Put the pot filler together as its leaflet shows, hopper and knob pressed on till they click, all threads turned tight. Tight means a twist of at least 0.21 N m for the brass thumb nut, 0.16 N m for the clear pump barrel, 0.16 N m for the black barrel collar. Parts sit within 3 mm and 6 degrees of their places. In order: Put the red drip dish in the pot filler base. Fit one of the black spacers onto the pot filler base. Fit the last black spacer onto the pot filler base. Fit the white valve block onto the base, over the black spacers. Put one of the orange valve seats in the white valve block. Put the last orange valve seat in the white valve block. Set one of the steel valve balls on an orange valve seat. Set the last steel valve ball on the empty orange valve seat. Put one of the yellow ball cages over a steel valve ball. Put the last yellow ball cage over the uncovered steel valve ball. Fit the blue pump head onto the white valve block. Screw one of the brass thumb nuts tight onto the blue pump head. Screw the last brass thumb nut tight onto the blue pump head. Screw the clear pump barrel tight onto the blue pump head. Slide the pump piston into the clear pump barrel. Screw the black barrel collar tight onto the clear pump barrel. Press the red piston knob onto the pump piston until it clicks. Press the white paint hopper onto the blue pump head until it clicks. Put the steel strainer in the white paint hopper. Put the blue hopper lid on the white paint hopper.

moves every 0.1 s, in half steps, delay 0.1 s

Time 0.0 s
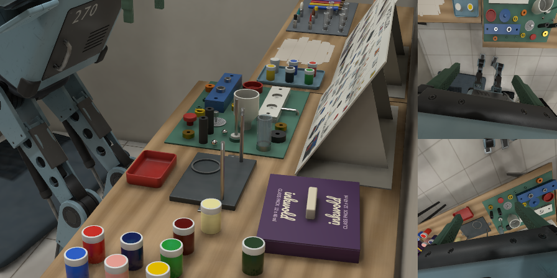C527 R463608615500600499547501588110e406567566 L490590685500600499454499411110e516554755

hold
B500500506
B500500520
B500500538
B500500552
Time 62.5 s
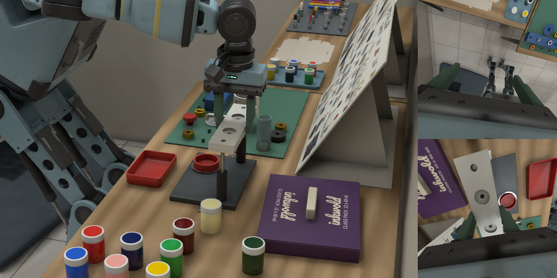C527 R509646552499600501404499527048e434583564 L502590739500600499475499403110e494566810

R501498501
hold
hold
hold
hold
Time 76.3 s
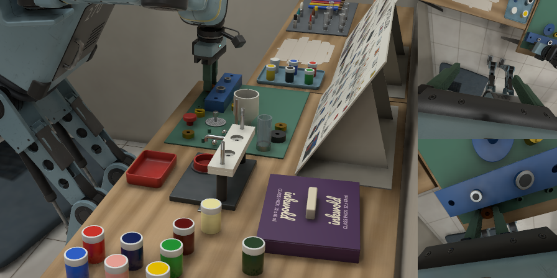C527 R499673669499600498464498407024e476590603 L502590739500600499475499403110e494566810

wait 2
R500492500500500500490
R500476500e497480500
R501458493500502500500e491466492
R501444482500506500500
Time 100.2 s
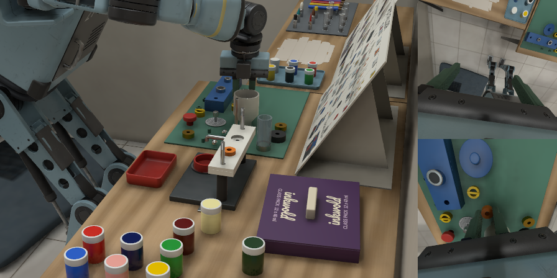C527 R518666628500600498599500489023e461590582 L502590739500600499475499403110e494566810

R499402479500496500500e477452489
R497410458500492500500
R494424435500488500500
R494438415500484500500
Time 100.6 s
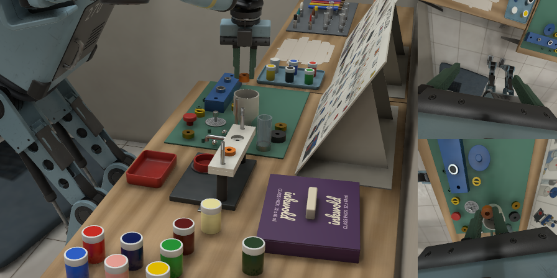C527 R518646623500600498600500492023e456580579 L502591739500600499475499403110e494566810

R493454405499482501500
R494466398499482501500
R493476397500480500500e456498470
R493484394500480500500
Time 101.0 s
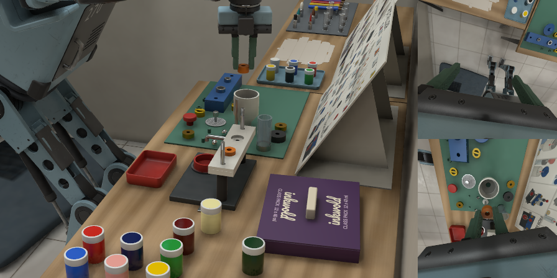C527 R516635604499600499600501504023e447578572 L502590739500600499475499403110e493566810

R493490394500480500500
R493502394499480501500
R491510395497480500500
R491522398499480499500
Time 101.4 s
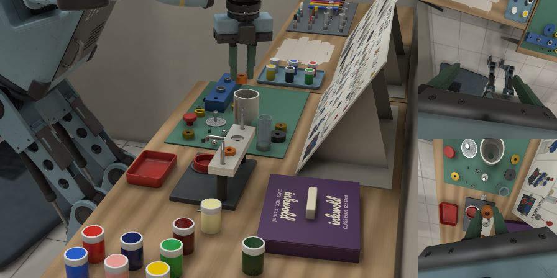C527 R514633581499600500598501519023e439580567 L502590739500600499475499403110e493566810

R494534404500482500500e487516490
R496552428500486500500
R496562456
R497560480497496500500
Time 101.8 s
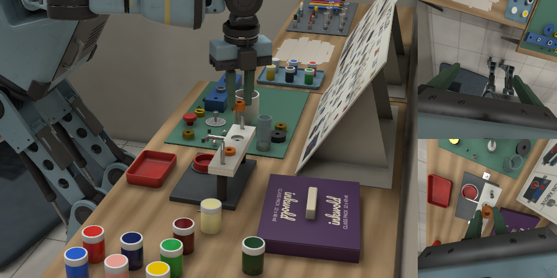C527 R512640562499600500595501532023e435584564 L502590739500600499475499403110e493566810

R500546494
R501526501
hold
hold
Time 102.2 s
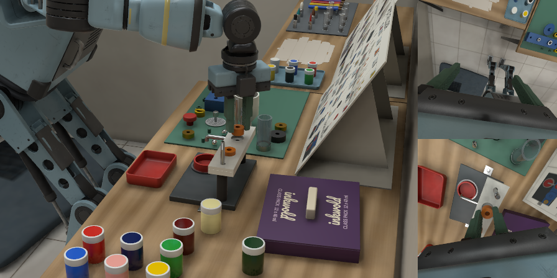C527 R511650559499600499594501534023e436588564 L502590739500600499475499403110e493566810

R499500501
hold
hold
R500502500
R500506500
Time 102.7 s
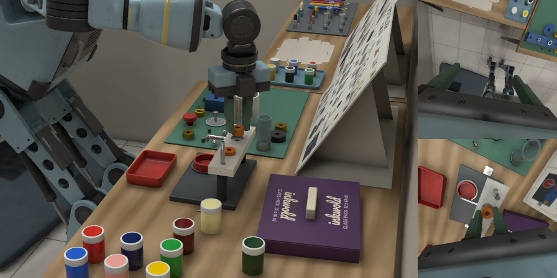C527 R511650559499600499594501534023e435588564 L502590739500600499475499403110e493566810

R500510500
R500510500
R500510500
R500510500
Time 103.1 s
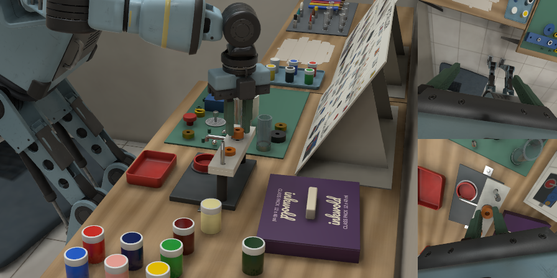C527 R511652559499600499594501533023e435589564 L502590739500600499475499403110e494566810

R500510500
R500508500
hold
R500502500
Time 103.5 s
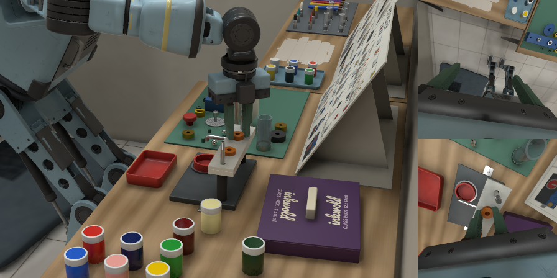C527 R511654559499600499594501534023e436590564 L502590739500600499475499403110e494566810

hold
hold
R500500500501500501511
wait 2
R500500500
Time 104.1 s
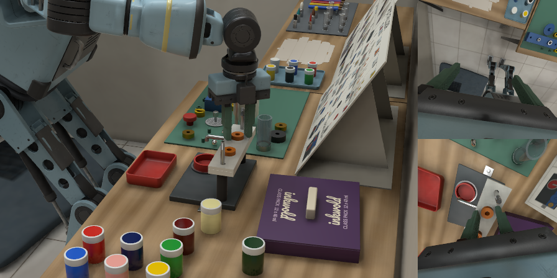C527 R511654559499600499594502534034e436590564 L502590739500600499475499403110e493566810

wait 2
R500480500
R499456501499502499500
R497440508499516499500
R493442518500532500500e493470501
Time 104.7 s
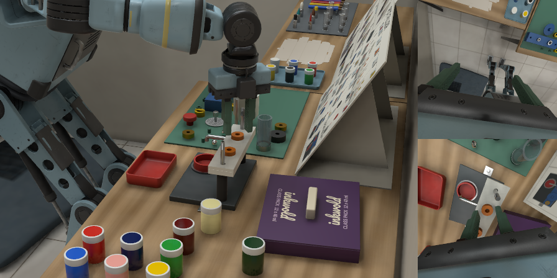C527 R511649559499600499594501533034e435588564 L502590739500600499475499403110e494566810

R490452530500552500500
R486468537500566500496
R482482541500574500500
R483492542501578499500
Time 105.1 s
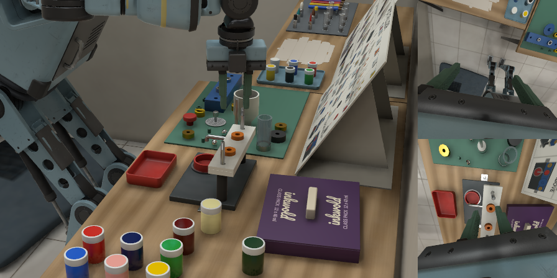C527 R509639565499600498600501498030e433583563 L502590739500600499475499403110e493566810

R483500542501578499500
R482506544503578500500e489492497
R483514545501578501500
R483520542500576500500
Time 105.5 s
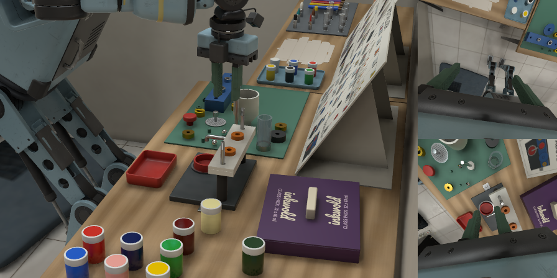C527 R506639574499600499583500444030e430582563 L502590739500600499475499403110e493566810

R483528542500576500500
R483536540500574500500
R485546538500570500500e499506499
R486556537500566500500e503506500
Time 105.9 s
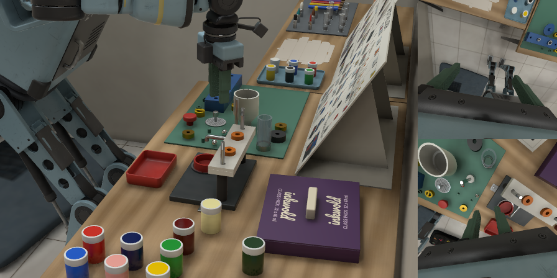C527 R502645583499600499541499409030e430583562 L502590739500600499475499403110e493566810

R490568530500554500500
R493578521500538500500
R494572511501520501500
R497552506501508499500
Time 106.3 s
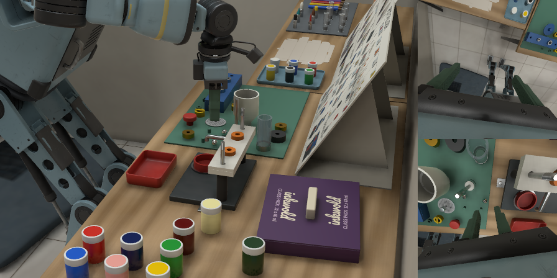C527 R500659590499600498502498400030e432587562 L502590739500600499475499403110e494566810

R500526500
R500508500500500500500
hold
R500500500
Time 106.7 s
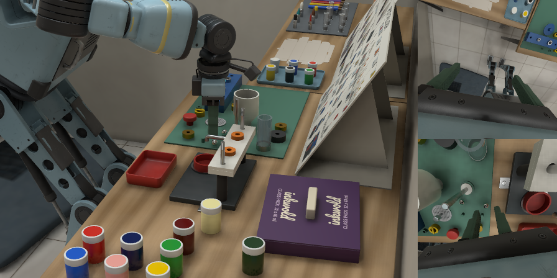C527 R500666590499600499499499400030e432590562 L502590739500600499475499403110e494566810

R500502500
R500516503
R503532506
R504538504
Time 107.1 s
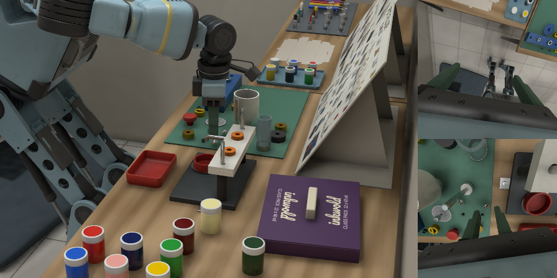C527 R500667590499600499499499400030e433590562 L502590739500600499475499403110e494566810

R501534501
R500522500
hold
hold
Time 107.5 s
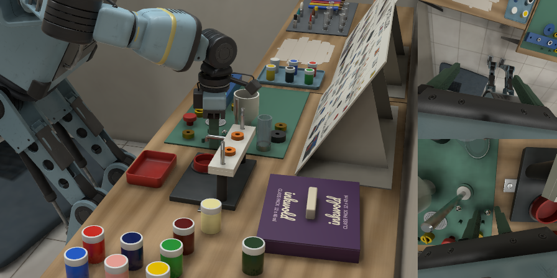C527 R500674591499600499499499400030e435593563 L502590739500600499475499403110e494566810

hold
R500498500500500500480
hold
R500500500
hold
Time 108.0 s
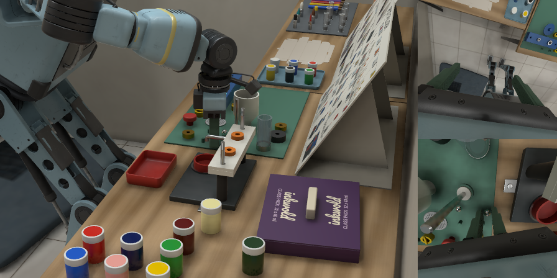C527 R500674591499600499499499400013e435593563 L502590739500600499475499403110e494566810

R500492500
R500476500500500500497
R500454500500500500497e493474499
R500434500500500500497
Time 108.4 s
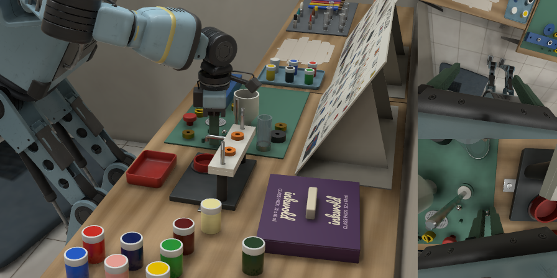C527 R500672591499600499499499400013e434592563 L502590739500600499475499403110e494566810

R500428492500492500497
R501438479500480500497
R507448459500462500497
R508456441501444501497
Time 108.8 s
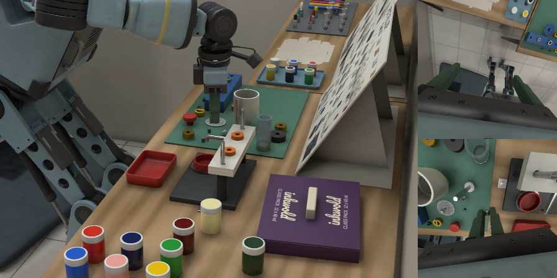C527 R501658589499600499506499400013e431587562 L502590739500600499475499403110e493566810

R511462426500430500497
R512470422500426500497
R512476422500424500497e497494500
R512480419500422500497
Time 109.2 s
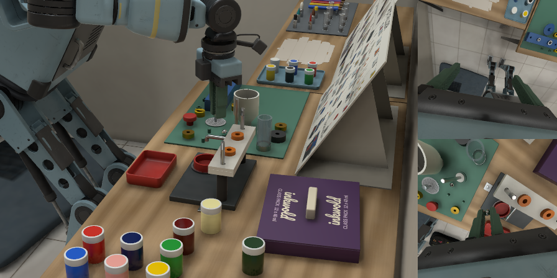C527 R502649575499600500551500414013e428586561 L502590739500600499475499403110e493566810

R512482419499422499497
R512488419499422499497
R512494419499422501497
R512502422499424501500
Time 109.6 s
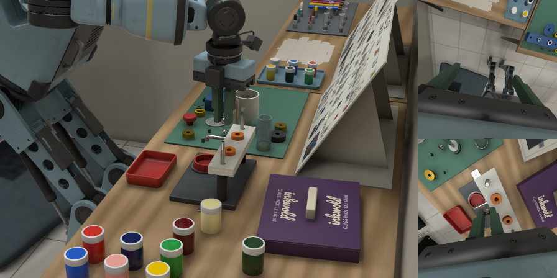C527 R505646557499600500589500455013e428586561 L502590739500600499475499403110e494566810

R510512436499436499500
R507522456499456499497
R503520477499476499497
R501510493499490501497
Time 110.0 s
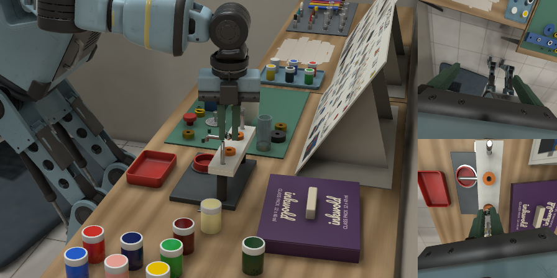C527 R506648544499600500600501499013e432589562 L502590739500600499475499403110e494566810

R501500499500498500497
R501500501500500500497
hold
R499504499
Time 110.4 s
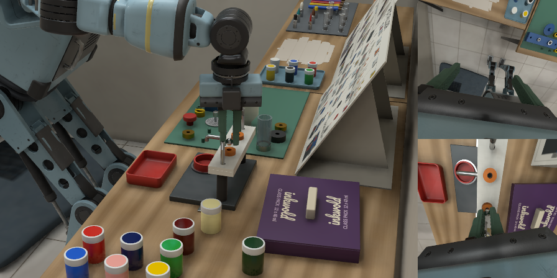C527 R507649543499600500600501503013e433589563 L502590739500600499475499403110e494566810

R499508499
R500512500e499494501
R500512500e501494501
R501508499e499500501
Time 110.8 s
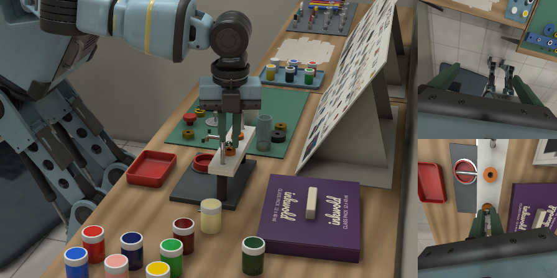C527 R506651543499600500600501503013e433589563 L502590739500600499475499403110e493566810

R500506500
hold
hold
R500500500500500500510
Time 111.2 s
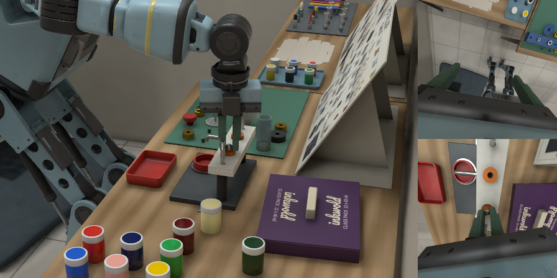C527 R507652543499600500600501503013e433589563 L502590739500600499475499403110e493566810

hold
hold
hold
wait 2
R500482500
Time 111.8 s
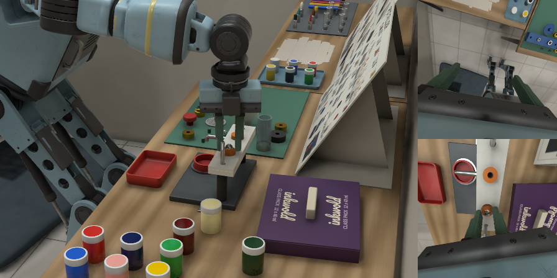C527 R506652543499600500600501503023e433589563 L502590739500600499475499403110e494566810

R500466506500504500500
R500460520500522500500
R499464538500542500500
R499468552500560500500
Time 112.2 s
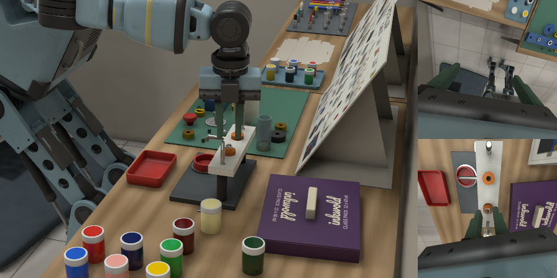C527 R507645545499600500600501492023e432587563 L502590739500600499475499403110e494566810

R499474561500570500500
R499480566500574500500
R499484566500574500500
R500488568500576500500e501482504
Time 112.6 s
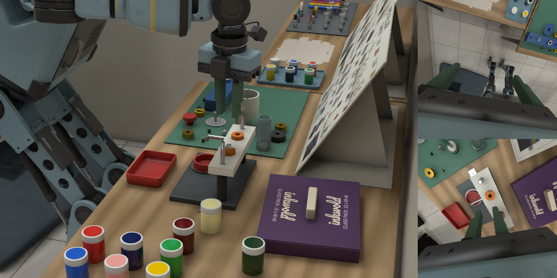C527 R506640559499600499583500444023e430584562 L502590739500600499475499403110e494566810

R499490569500578500500
R497494568503578500500
R497498568503578500500
R499502566500576500500
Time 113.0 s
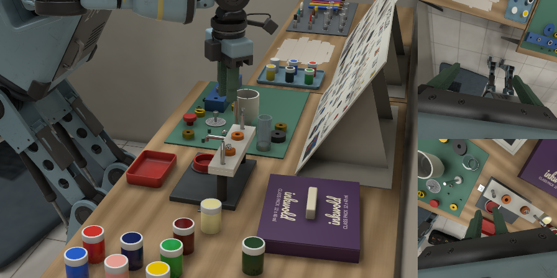C527 R506638573499600499540500408023e431581563 L502590739500600499475499403110e494566810

R500504568500576500500e516486510
R499510569500578500500e517484511
R497514568500578500500
R497522565500576500500
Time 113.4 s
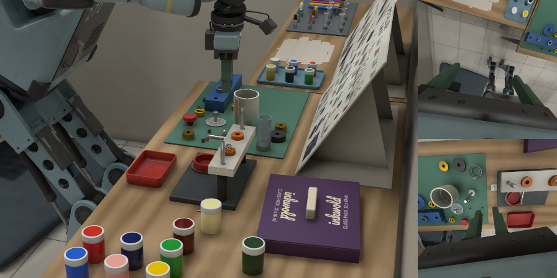C527 R507640588499600499484499401023e434579565 L502590739500600499475499403110e494566809

R497532562501572501500
R499546558503566500500
R500562551501556499500
R499578533500538500500e524516510
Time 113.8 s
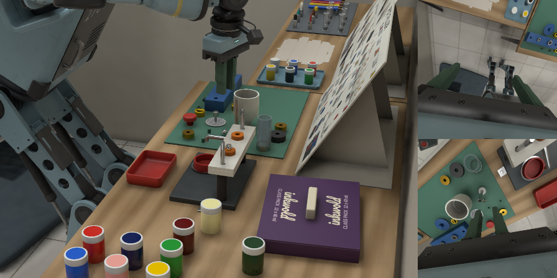C527 R507648601499600499438499422023e439579567 L502590739500600499475499403110e494566810

R499584516500518500500
R501572504500506500500
R500552500
R500526500
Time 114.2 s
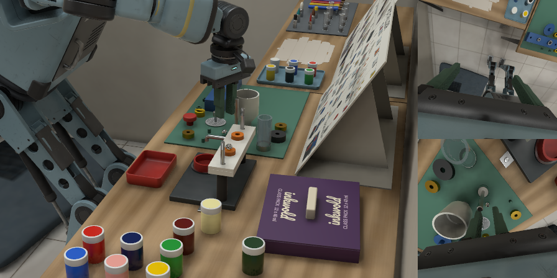C527 R507664604499600499428498430023e444584569 L502590739500600499475499403110e494566810

hold
hold
hold
R500516500
R500534500
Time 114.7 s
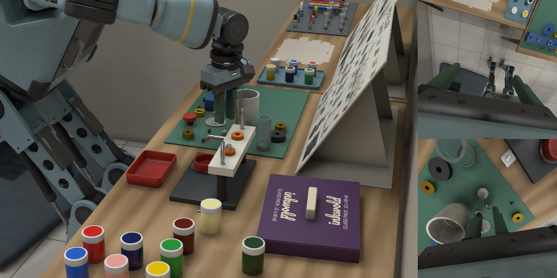C527 R507666604499600499429498430023e444586569 L502590739500600499475499403110e494566810

R500540500
R500534500
R500520500
hold
